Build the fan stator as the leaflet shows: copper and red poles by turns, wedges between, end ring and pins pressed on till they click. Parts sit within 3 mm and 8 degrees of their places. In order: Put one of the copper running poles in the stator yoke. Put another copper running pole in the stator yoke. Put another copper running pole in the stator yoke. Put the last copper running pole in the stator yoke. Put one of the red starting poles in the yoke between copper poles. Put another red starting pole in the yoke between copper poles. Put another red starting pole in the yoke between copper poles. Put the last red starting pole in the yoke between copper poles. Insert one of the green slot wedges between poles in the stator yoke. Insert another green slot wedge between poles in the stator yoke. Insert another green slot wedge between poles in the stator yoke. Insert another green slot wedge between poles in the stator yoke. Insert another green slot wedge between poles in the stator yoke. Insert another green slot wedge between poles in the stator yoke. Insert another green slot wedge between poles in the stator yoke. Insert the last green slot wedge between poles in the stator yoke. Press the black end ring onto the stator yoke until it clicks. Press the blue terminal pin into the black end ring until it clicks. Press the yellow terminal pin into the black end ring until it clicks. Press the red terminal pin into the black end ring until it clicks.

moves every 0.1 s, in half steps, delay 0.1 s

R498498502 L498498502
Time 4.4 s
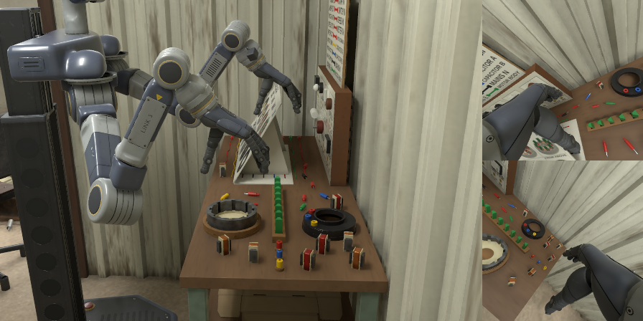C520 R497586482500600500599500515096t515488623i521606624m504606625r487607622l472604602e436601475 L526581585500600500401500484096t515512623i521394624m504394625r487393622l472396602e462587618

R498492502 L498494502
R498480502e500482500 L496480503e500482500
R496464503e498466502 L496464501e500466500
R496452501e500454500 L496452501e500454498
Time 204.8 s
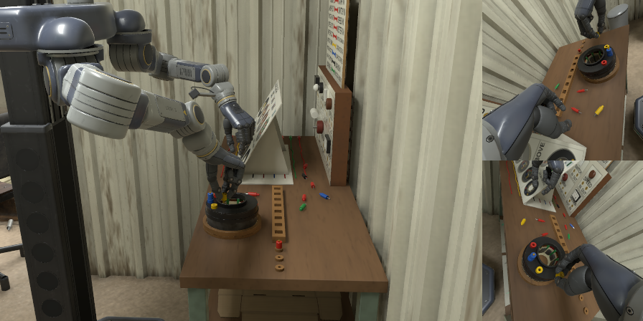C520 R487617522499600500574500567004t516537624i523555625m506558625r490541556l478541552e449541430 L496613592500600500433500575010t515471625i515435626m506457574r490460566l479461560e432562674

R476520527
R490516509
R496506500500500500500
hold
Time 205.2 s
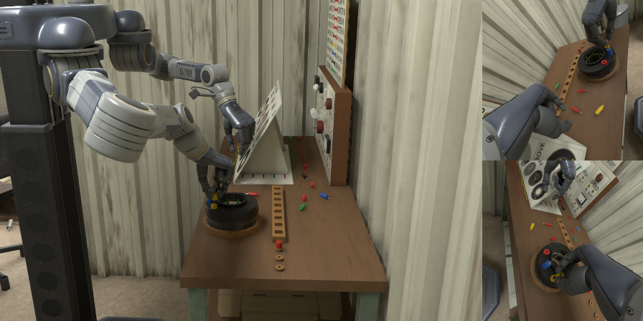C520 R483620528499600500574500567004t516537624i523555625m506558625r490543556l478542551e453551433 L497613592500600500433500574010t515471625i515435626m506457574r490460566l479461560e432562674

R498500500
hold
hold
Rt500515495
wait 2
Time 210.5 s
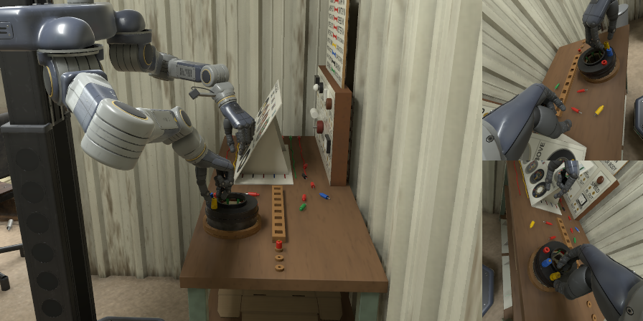C520 R485620526504600498573498569025t515529624i524568626m507571627r491540565l479539559e452549432 L497613592500600500433500574010t515471625i515435626m506457574r490460566l479461560e432562674

R587492445502502504500m500495498e500414498
R600504436502502504500m500498499e511418511
R604518434502502502500e525432525
R601538438502502502500e534466526
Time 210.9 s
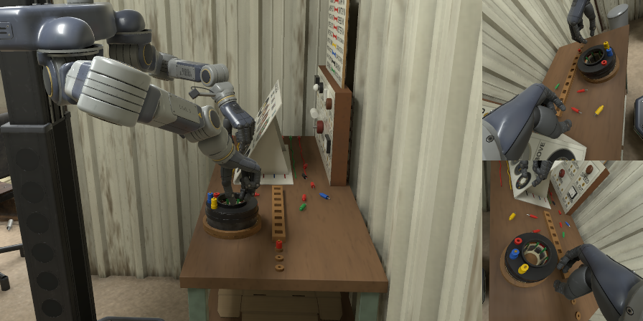C520 R504620514501600499573500568022t515529624i524565625m506565625r491540565l479539559e455531434 L496613592500600500433500574010t515471625i515435626m506457574r490460566l479461560e432562674

R589560445502502502500e535518522
R562564460502502500500e523550509
R531548476
R508526492
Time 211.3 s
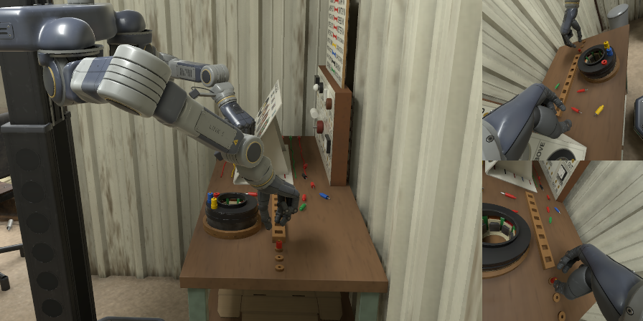C520 R521632503500600500574500567022t515529624i523565625m506565625r491540565l479539559e459538437 L497613592500600500433500574010t515471625i515435626m506457574r490460566l479461560e432562674

hold
hold
hold
R498500500
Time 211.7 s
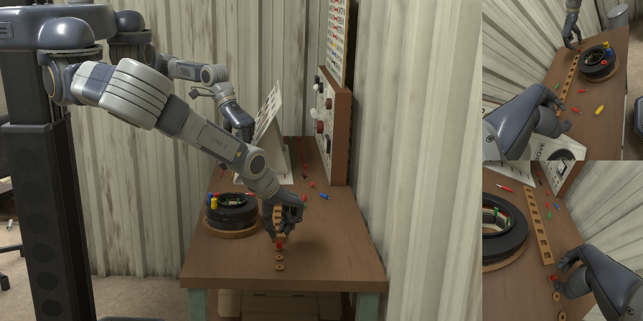C520 R522634503500600500574500567022t515529624i523565625m506565625r491540565l479539559e460539437 L496613592500600500433500574010t515471625i515435626m506457574r490460566l479461560e432562674

hold
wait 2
R496506500
R496516500
R498522500
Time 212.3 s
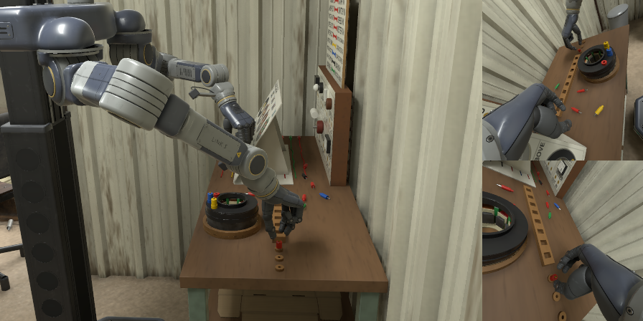C520 R522635503500600500574500567022t515529624i523565625m506565625r491540565l479539559e460539437 L496613592500600500433500574010t515471625i515435626m506457574r490460566l479461560e432562674

R498524500
R496522500
R498518500
R498508498498502500500
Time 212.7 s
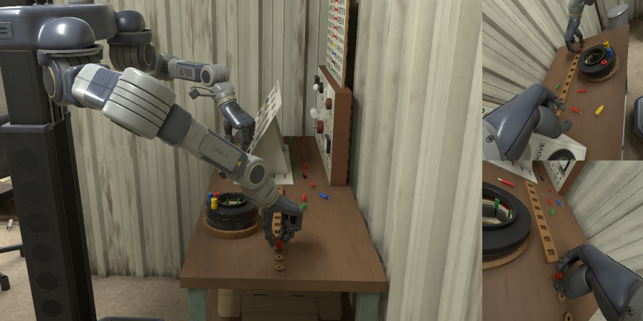C520 R521640503500600500574500567022t515529624i523565625m506565625r491540565l479539559e461544438 L497613592500600500433500574010t515471625i515435626m506457574r490460566l479461560e432562674

Re500504500
R498498502500500500500
hold
hold
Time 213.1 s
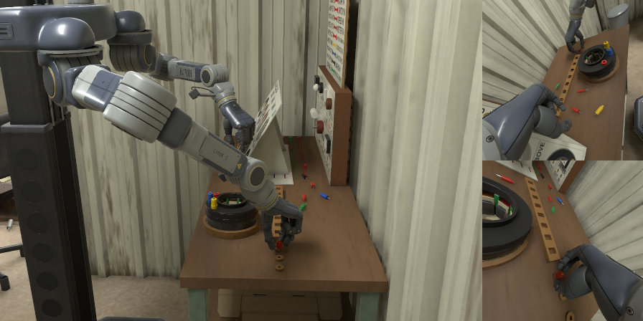C520 R522641503500600500575500566022t515529624i523565625m506565625r491540565l479539559e460545438 L496613592500600500433500574010t515471625i515435626m506457574r490460566l479461560e432562674

Rt500503500i500496500m500496500
Rt500504500i500495500m500495500
Rt500504500i500495500m500495500
Rt500504500i500495500m500495500
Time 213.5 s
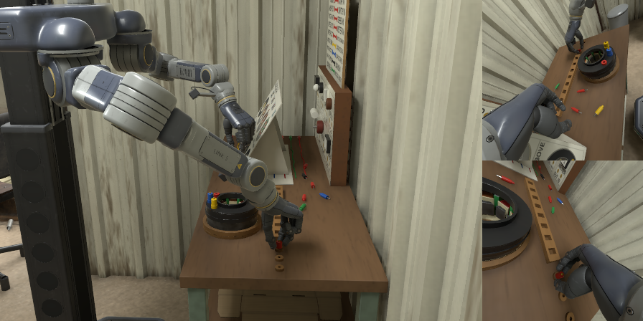C520 R522641503500600500575500566015t515531624i524561625m506561625r491540565l479539559e460545438 L496613592500600500433500574010t515471625i515435626m506457574r490460566l479461560e432562674

Rt500504500i500495500m500495500
Rt500504500i500495500m500495500
Rt500499500i500494500m500500499
Rt500503499i500498499m500497499
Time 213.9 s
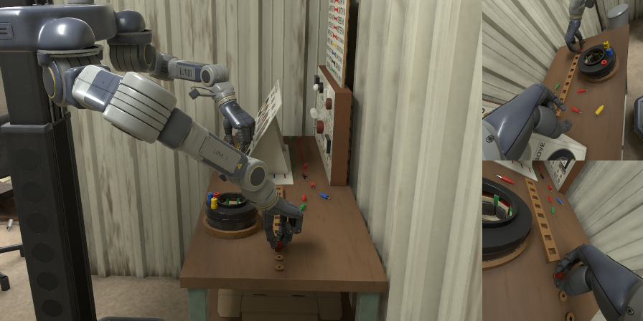C520 R522641503500600500575500566008t515533625i524556626m506557626r491540565l479539559e460544438 L496613592500600500433500574010t515471625i515435626m506457574r490460566l479461560e432562674

R498498498t501511497i499496498m500495498r499500498l500501498
R498486498t501514496i499496498m500493498r500500497l501500497
R498468500i499495498m499494497l501500497
R496444502i499494498m499492496r500500497l501500497
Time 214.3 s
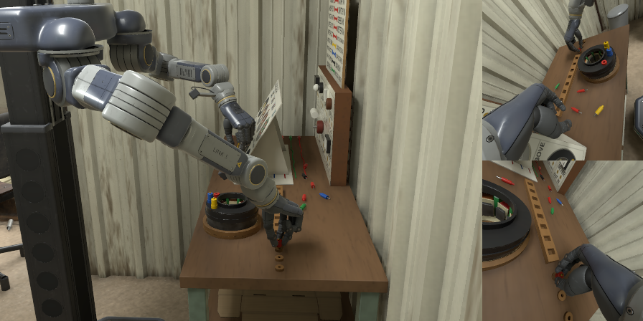C520 R522639503500600500575500567006t515536624i524556626m507557626r490540563l479539557e460544437 L497613592500600500433500574010t515471625i515435626m506457574r490460566l479461560e432562674

R492424506r500500497e488448493
R475416525i498494498m500493497l500500498e492430500
R457418547r500500497l500500498e499424512
R438432568t501513496l500500498e501452512
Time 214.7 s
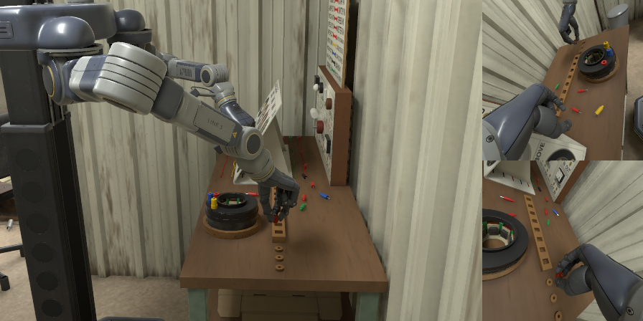C520 R518623506500600500575500566005t515536624i524555625m506557626r491540560l479539555e458533436 L496613592500600500433500574010t515471625i515435626m506457574r490460566l479461560e432562674

R425448581t501514495i499493497m499492496r500501497l500501498e500502500
R421472587t501516494m499491495l500501498e514538501
R421492585t501516494i498492497m499490495
R421500587r499501499l500501499
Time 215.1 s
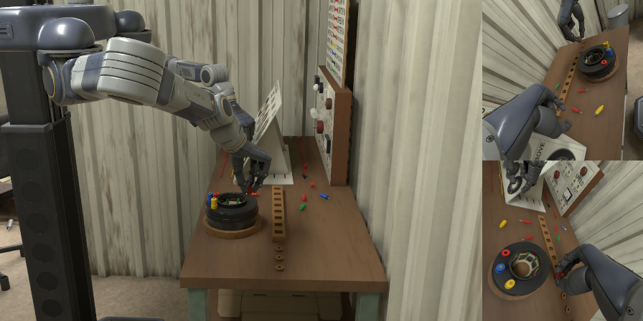C520 R502614524500600499575500567004t515536624i524555625m506557625r491541557l479540552e458530437 L496613592500600500433500574010t515471625i515435626m506457574r490460566l479461560e432562674

R423502587
R430514578
R442526564r500502499l500501499e549558555
R460530538t501513496i498493498m501492497
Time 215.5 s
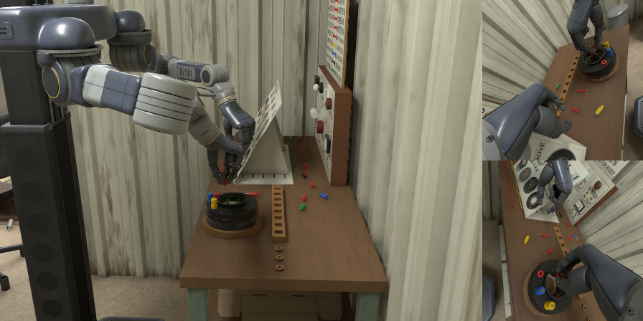C520 R487616542500600500575500566004t515537624i524555625m505556625r490541556l478541551e469545445 L497613592500600500433500574010t515471625i515435626m506457574r490460566l479461560e432562674

R481526515t500510497i499494498m501493497
R492516502
hold
hold
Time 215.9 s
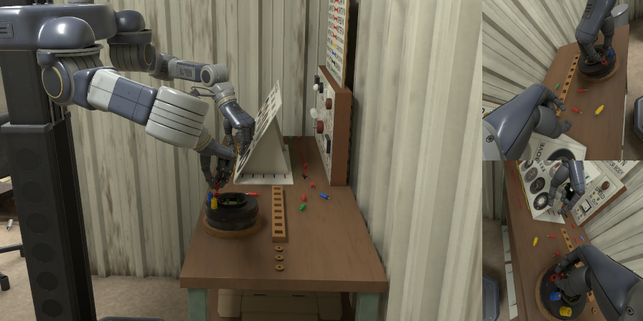C520 R483620545500600500575500566005t515536624i524555625m507557626r490543556l478542550e473552451 L496613592500600500433500574010t515471625i515435626m506457574r490460566l479461560e432562674

hold
hold
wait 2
R498500500498502498500
R498502500496502498500
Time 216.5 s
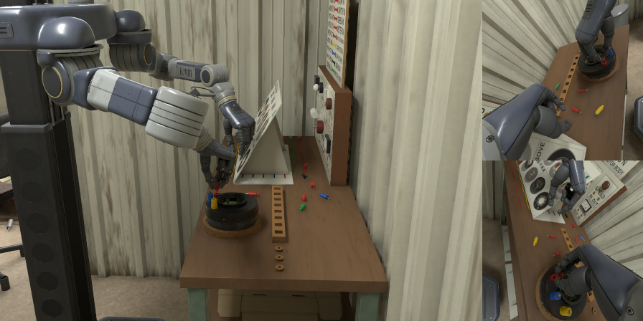C520 R483620545500600499575500566005t515536624i524555625m507557626r490543556l478542550e473552451 L496613592500600500433500574010t515471625i515435626m506457574r490460566l479461560e432562674

R496504500
R498506500
R498508498
R498508498
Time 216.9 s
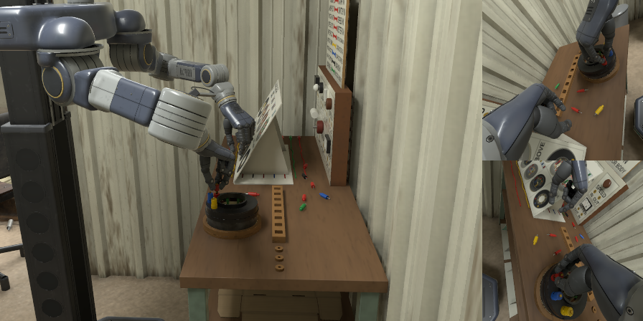C520 R483622545500600498575501566005t515536624i524554625m507557626r490543556l478542550e474553452 L496613592500600500433500574010t515471625i515435626m506457574r490460566l479461560e432562674

Rt501512496i498495498
hold
Rt502514495i498494498m499491496
Rt502516494i498493497
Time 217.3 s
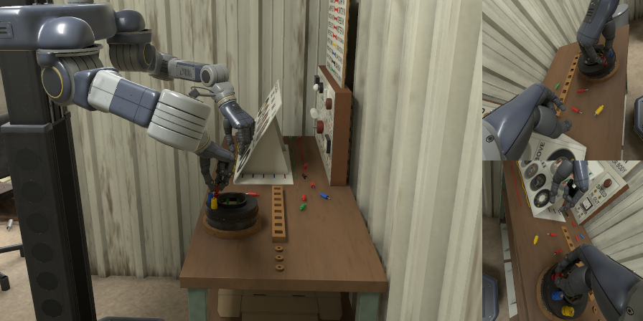C520 R483622545501600498575501566005t515536624i524555625m507557626r490543556l478542550e474554452 L496613592500600500433500574010t515471625i515435626m506457574r490460566l479461560e432562674

Rm499490495
hold
hold
R498506500
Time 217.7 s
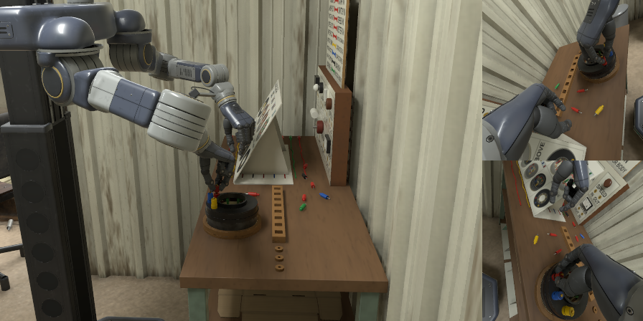C520 R483622545501600498575501566004t516536624i523555625m506556626r490543556l478542550e474554452 L496613592500600500433500574010t515471625i515435626m506457574r490460566l479461560e432562674

R498510498
R498512498
R498514498
R498514498
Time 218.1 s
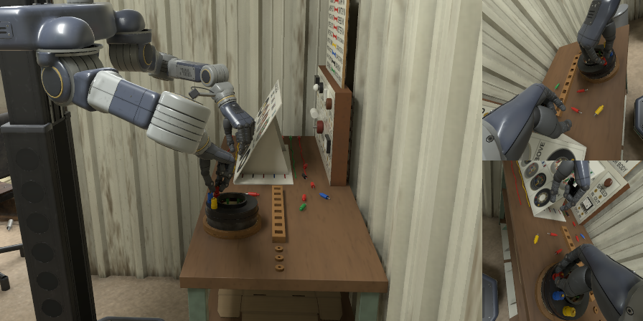C520 R483624545501600498575501566004t516536624i523555625m506556625r490543556l478542550e474555452 L496613592500600500433500574010t515471625i515435626m506457574r490460566l479461560e432562674

R498512498
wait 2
R498508498
R498506498
R498502498
R498500498
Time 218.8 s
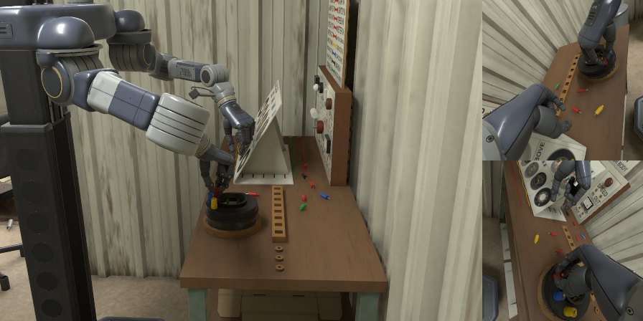C520 R483624545501600498575501566004t516536624i523554625m506556625r490543556l478542550e473555452 L496613592500600500433500574010t515471625i515435626m506457574r490460566l479461560e432562674

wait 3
Rt500508498i499496499m500495498
Rt500499500i500499500m500499500
Rt500498500i500501500m500502500
Rt500498500i500503500m500503500
Rt500497500i500504500m500504500
